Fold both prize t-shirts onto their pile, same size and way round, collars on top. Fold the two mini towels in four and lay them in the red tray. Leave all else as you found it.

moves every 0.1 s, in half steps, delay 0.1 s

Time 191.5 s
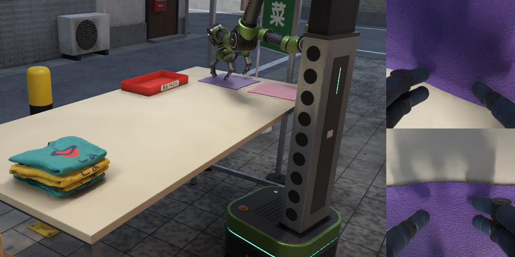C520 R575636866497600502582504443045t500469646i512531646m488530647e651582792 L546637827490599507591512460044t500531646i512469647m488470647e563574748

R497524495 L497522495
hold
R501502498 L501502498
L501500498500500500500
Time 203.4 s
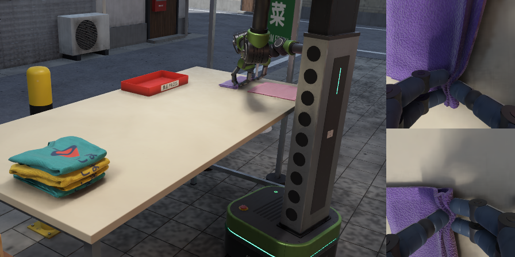C520 R595641852473595518581532451000t500490643i512508644m488507644e672578762 L569641811473595518587532462001t500508642i512490645m488490645e575582722

hold
L502500500
R502498500
hold
hold
R501498498
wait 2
R501500498t500515493i500490496m500490496 L501498498t500487494i500512495m500511495
R503500497t500506497i500498499m500498499 Lt500496498i500504498m500504498
R505498497t500492501i500510501m500510501 L503498495t500510502i500493501m500493501
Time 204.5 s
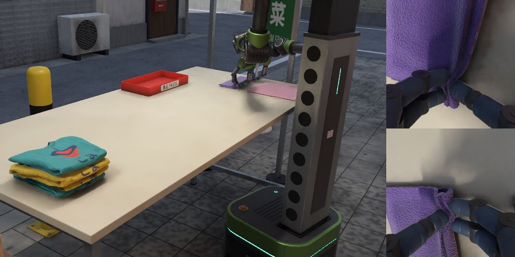C520 R596641852473595518581532451000t500490643i512508644m488507645e672578762 L569641811473595518587532462001t500508642i512490645m488490645e575582722

R505496495t500492502i500509502m500510502 L505498495t500511503
R505496495t500483502i500517502m500518502 L505496495t500519503i500485502m500485501
R505496495t500492501i500507501m500508501 L505496495t500508502i500493501m500493501
R505492495t500490501i500510501m500511501 L505492495t500510500i500490500m500490500
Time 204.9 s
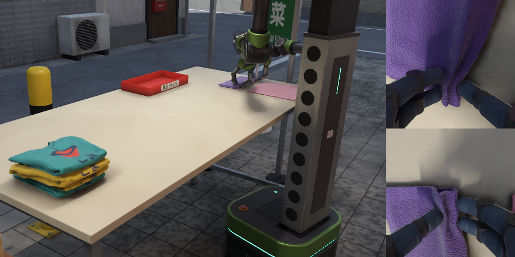C520 R596641852473595518581532451020t500481645i512518646m488517646e672578762 L569641811473595518587532462020t500519645i512482646m488482646e575582721

R505488495t500497500i500504500m500504500 L507490494t500503500i500496500m500496500
R509480494t500493500i500508500m500507500 L509480494t500507500i500492500m500493500
R512470491 L512470491m500495500
R521458485 L521458485
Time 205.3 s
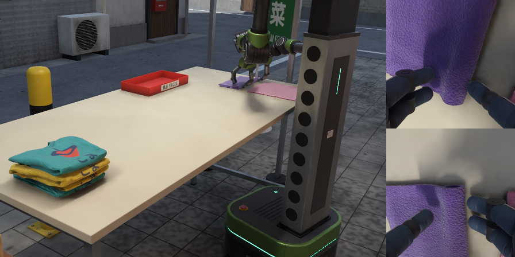C520 R597639851473595518581532451037t500472645i512526647m488527647e672578760 L570639810473595518587532462037t500528646i512474646m488474647e575582721

R528452479 L528452481
R525462482m500501500 L525462482
hold
hold
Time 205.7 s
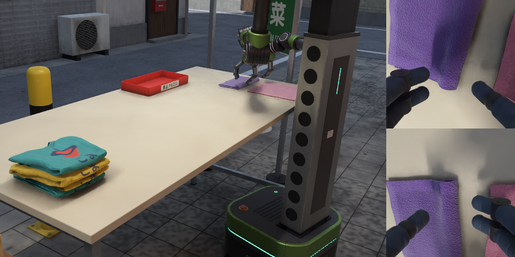C520 R601632848473595518581533451045t500469645i512531647m488530647e674576756 L574632808473594518587532462044t500531646i512470646m488470647e576582719

hold
hold
hold
B499500500
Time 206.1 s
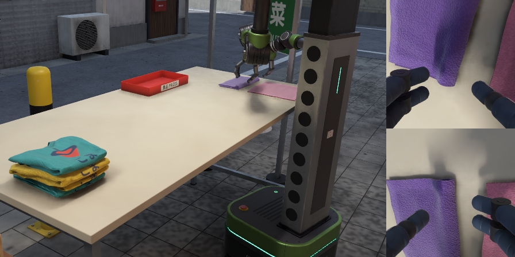C520 R602632848473595518581532451045t500469645i512531647m488530647e674576755 L574632807473595518587532462044t500531646i512470646m488470647e576582718

B492498500
B479495500
B463491501
B451488501
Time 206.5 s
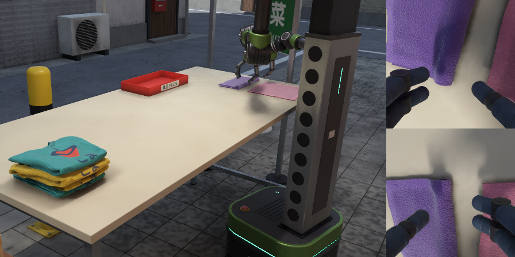C520 R604632847473595518581532451045t500469645i512531647m488530647e677576753 L576632806473595517587532462044t500531646i512470646m488470647e579582716

R511494493 B443486501
B442485501
B445486501
B454489500
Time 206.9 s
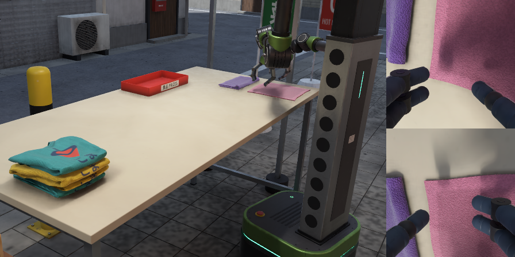C520 R624631833473594518581533451045t500469645i512531647m488530647e696576740 L597631792472594518587533462044t500531646i512470646m488470647e598582704

B466492500
B482495500
hold
hold
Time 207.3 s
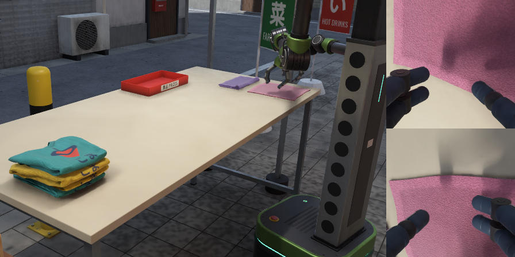C520 R637631825472594518581533451045t500469645i512531647m488530647e709576733 L610631784472594518587533463044t500531646i512470646m488470647e611582696

hold
hold
hold
hold
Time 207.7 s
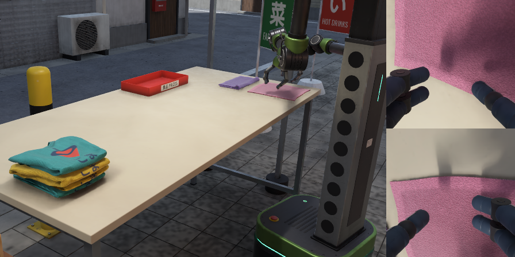C520 R635632826473595518581532451045t500469645i512531647m488530647e709576733 L608632785473595517587532462044t500531646i512470646m488470647e611582696

R502504500496500493500 L501506498497502495500 B500500500
R497514503490500486500 L500514500491504488500
R493524504487500478500 L499524502487506480500
R493532504483500473500 L499530502484506477500
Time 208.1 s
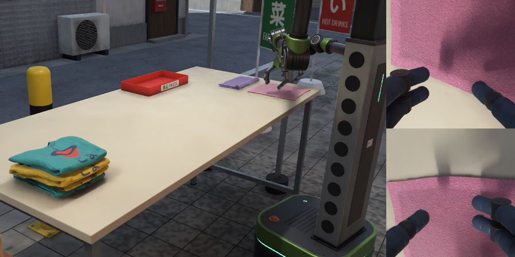C520 R636633826477596515582527450045t500469645i512531647m488530647e708577736 L609633785476596515588528461044t500531646i512470646m488470647e610582698

R493532504483500473500 L500534500482508475500
R495532503483500473500 L502532500482508475500
R496528501484500477500 L501530498485506479500
R498524500487500480500 L501524498488504482500
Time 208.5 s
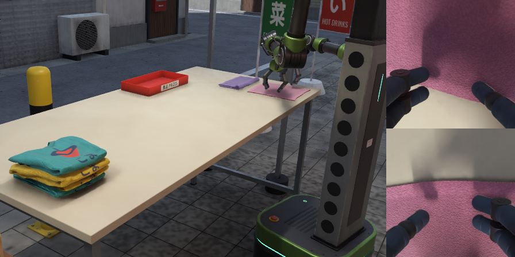C520 R635639826492600505585509448045t500469645i512531647m488530647e704580745 L610639785491599506588511455044t500531646i512470646m488470647e609581705

R498514500491500488500
L501506498497502495500
hold
L501500498
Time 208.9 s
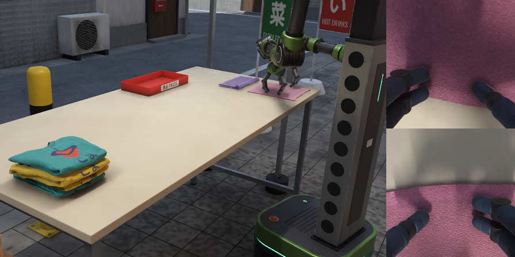C520 R635641827500600500586501448045t500469645i512531647m488530647e702581749 L610641785497600502588503453044t500531646i512470646m488470647e608581707

hold
hold
R500500498
R500504498 L500502498
R500506498 L500504498
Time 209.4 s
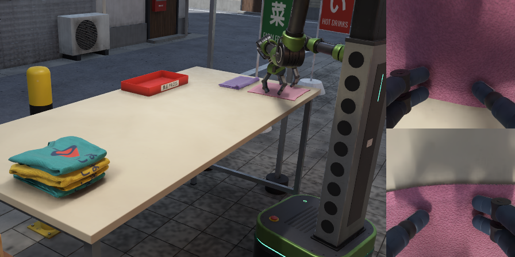C520 R635641827500600500586501448045t500469645i512531647m488530647e702581749 L610642785497600502588503453044t500531646i512470646m488470647e608581707

R501506498 L501506498
R500504498 L501506498
R501504498 L502506500
R500506498 L500506500
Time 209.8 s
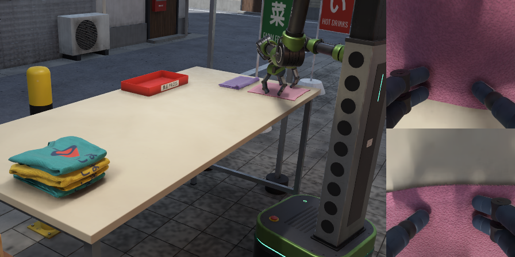C520 R635642827500600500586501448045t500469645i512531647m488530647e702581749 L610642785497600502588503453044t500531646i512470646m488470647e608581707

hold
Rt500503500i500498500m500497500 L500504498t500497500i500502500m500502500
Rt500510498i500493499m500492499 Lt500491498i500507499m500507499
Rt500516496i500487498m500487497 Lt500485496i500511498m500511498
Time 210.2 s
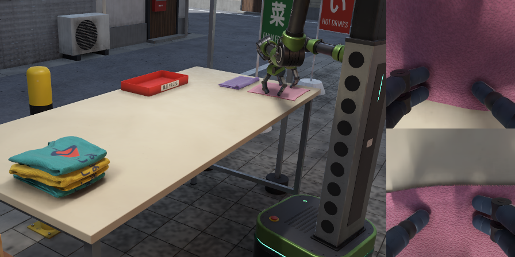C520 R635643827500600500586500448043t500470645i512530646m488530647e702581749 L610643785497600502588503453043t500530645i512470646m488470646e608581707

Rt500516495i500486497m500486497 Lt500485495i500512497m500512497
Rt500513496i500488497m500488497 L500504498t500486496i500512497m500512497
R501502498t500505499i500494499m500494499 Lt500494499i500506499m500506499
R501502498t500499502i500499501m500498501 L501502498t500500502i500502501m500502501
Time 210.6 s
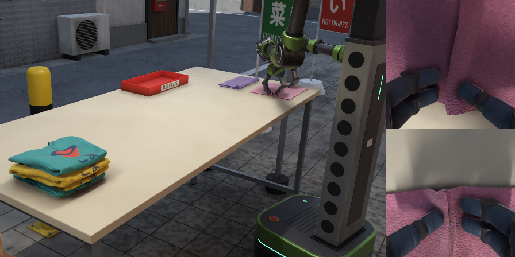C520 R635643827500600500586500448014t500486641i512517644m488516644e702581749 L610643785497600502588503453016t500515641i512482644m488482644e608581707

Rt500496503i500501502m500501502 L501502498t500503503i500499502m500499502
R502502500t500496503i500502502m500502502 Lt500504503
R502504500t500497502 Li500499501m500499501
Rt500497502i500503502 L500506498
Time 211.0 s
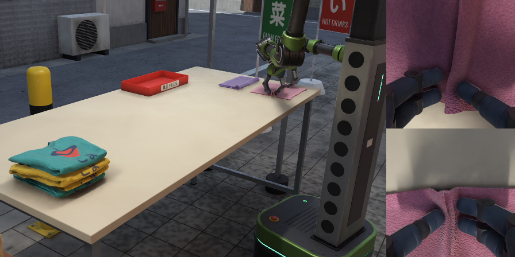C520 R635643827499600500586501448013t500484643i512515644m488514645e702581749 L610643785497600502588504453015t500515643i512483645m488484645e608581707

Rm500503502 Lt500503501i500498501m500498501
Ri500503502 L501504498
Rt500495501i500505501m500505501 Lt500505502i500496502m500496502
Rt500493501i500507501m500507501 Lt500507502i500494502m500494502
Rt500493501i500508501m500508501 Lt500508502m500494502
R501504498t500494501i500508502m500508502 Lt500508501i500494501m500493501
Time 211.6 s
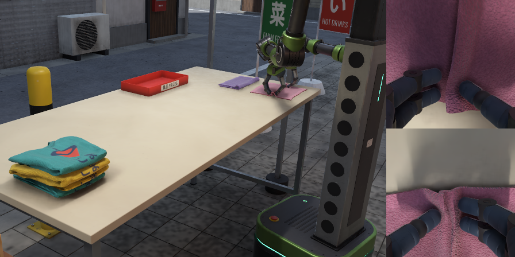C520 R635643827499600501586501448020t500480644i512517645m488517645e702581749 L610643785497600502588503453019t500518644i512481646m488482646e608581707

Rt500495501i500507502m500507502 Lt500507501i500494501m500494501
Rt500495501i500507502m500507502 Lt500507501m500494501
Rt500496501i500506502 L500504498i500495501m500495501
Rt500502500i500500501m500500501 Lt500499500i500501500m500500501
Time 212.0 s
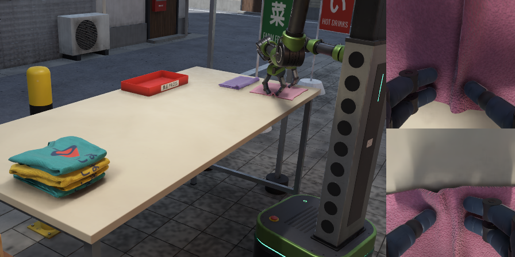C520 R635643827499600501586501448030t500475645i512522646m488522646e702581749 L610643785497600502588503453029t500524645i512477646m488478646e608581707

Rt500511497i500493499m500493498 Lt500490497i500508498m500508498
Rt500519493i500487496m500486496 Lt500482494i500515496m500514496
R501504498t500520492i500485495m500484495 Lt500480493i500516495m500516495
Rt500515494i500487496m500487496 Lt500485494i500513496m500513496
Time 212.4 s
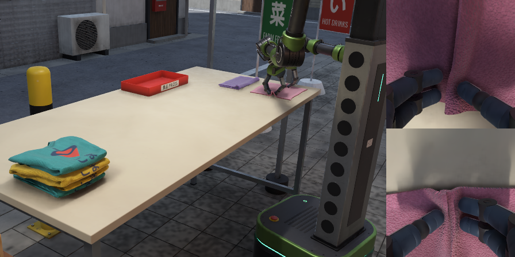C520 R635643827500600500586500448009t500488641i512514644m488513644e702581749 L610643785497600502588503453009t500512641i512486644m488486644e608581707

Rt500507498i500493498m500492498 Lt500491497i500509498m500508498
R500502498t500503500i500496500m500496500 L501502498t500496500i500505500m500504500
Rt500500501i500498501m500498501 L501504498t500500502i500502501m500501501
R500504498t500498502i500500501m500500501 Lt500501502i500501501m500500501
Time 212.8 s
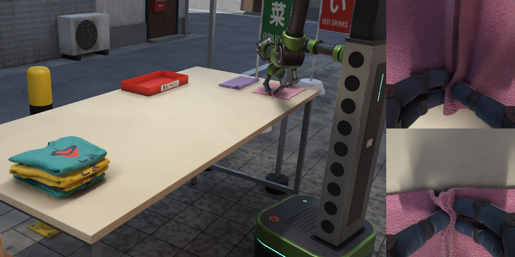C520 R635644827500600500586501448003t500491641i512511644m488510644e702581749 L610644785497600502588503453002t500509641i512489644m488490644e608581707

Rt500497502i500501501m500501501 Lt500502502i500500501m500499501
Rt500497502i500502501 Lt500503502i500499501m500499501
Rt500497502i500503502m500502502 Lt500504502m500498501
Rm500502501
R501506498i500502501 L500504498t500504502i500497502m500497502
R501506498t500503499i500498500m500498500 Lt500503501i500498501
Rt500508497i500494498m500494498 Lt500497500i500503500m500502500
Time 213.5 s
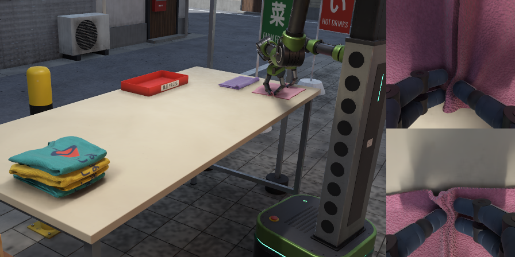C520 R635643827499600501586501448006t500488643i512511645m488511645e702581749 L610643785497600502588503453006t500512643i512488645m488488645e608581707

R501504498t500511495i500492497m500492497 Lt500491497i500507498m500507498
Rt500510496i500493498 Lt500491496i500508497
Rt500514493i500489496m500489496 Lt500486493i500512495m500511495
Rt500515493m500488496 Lt500485493i500512495m500512495
Ri500488496 Lt500485492i500513495m500512495
Rm500488495 Lt500485492
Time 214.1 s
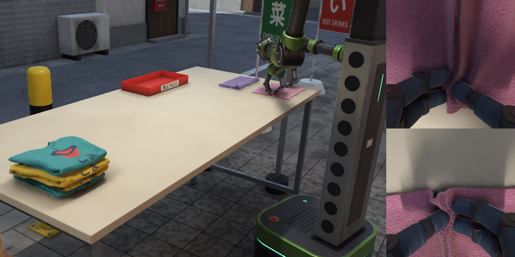C520 R635643827500600500586501448001t500490643i512509644m488508644e702581749 L610643785497600502588503453000t500509642i512491644m488491644e608581707

R500506500t500515492
Rt500516492i500488495
R500504500
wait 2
R500490498502500501500 L500492498503492503500
R500476500503500505500 L500478498506486507500
R495462503506502509500 L494464501509486512500
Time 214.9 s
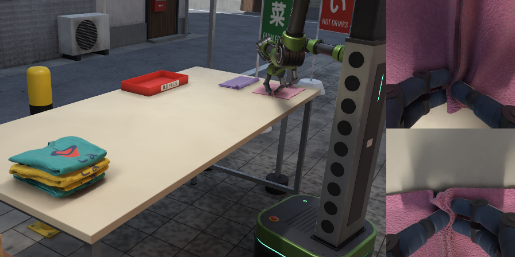C520 R635642827499600501586502448001t500491643i512509644m488508644e702581748 L610642785496600503590505456000t500508642i512491645m488491644e608581706

R489454507509502512500 L491454504510492516500m500512495
R485450508510500514500 L485450508513496520500
R481448508510500516500 L481448508513500520500
R478448513510500516500 L476448512513500520500
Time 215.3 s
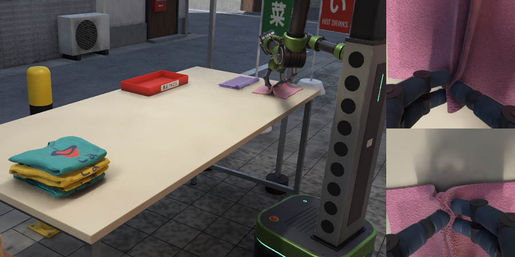C520 R632634828491599506585511448001t500491643i512509644m488508644e704580746 L607634787485598509590517460000t500508642i512491645m488491645e609582703

R475450514510500518500 L473448517513500520500
R469452518512500518500m500488495 L470450519513500522500
R468452520512500518500 L466452520513500522500t500485493
R466454520512500518500 L464454521513500522500
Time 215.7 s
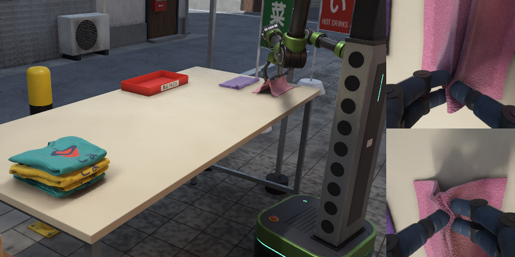C520 R628627831482598512583521449001t500490643i512508644m488508644e704580746 L603627790475596516588529461000t500508642i512491645m488491645e609582702

R464454523510500518500 L462458523513500520500
R462460523510500516500 L460462524510500518500i500513494
R460466524510500516500 L458468524510500516500m500513494
R460474524510500514500 L458474524510500514500
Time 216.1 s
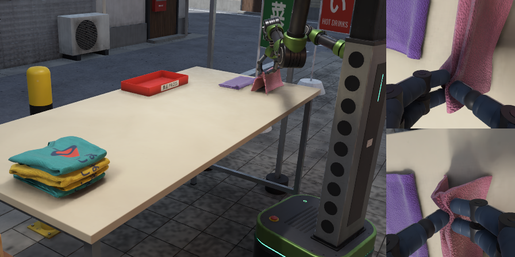C520 R622620835473595517581532451000t500490643i512508644m488507644e703581748 L596620794465591522584541464000t500507642i512491645m488491645e609581704

R462476523510500514500 L460476524509500512500
R464478521509500512500 L464478523507500511500
R469480518507500511500 L468480520507500511500
R478486511 L478488511t500485493
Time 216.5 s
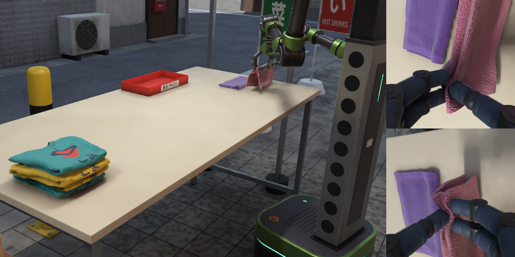C520 R615616840466591522578541452000t500490643i512508644m488507644e701581751 L589616798459587527581548466000t500507642i512491645m488491645e608581706

R489492507503500503500
R498498500 Li500514494
hold
R501500498500500502500 L501498498m500514494
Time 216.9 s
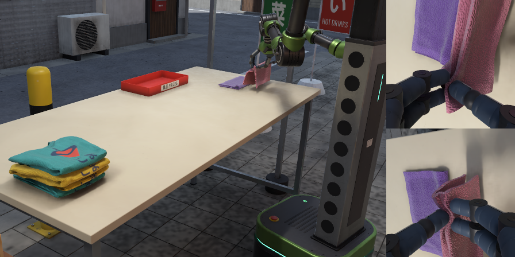C520 R613615841464590523577543453000t500490643i512508644m488507644e700582752 L587615800457586528579551466000t500507642i512490645m488491645e608581707

R501498498 Lt500485492
hold
hold
hold
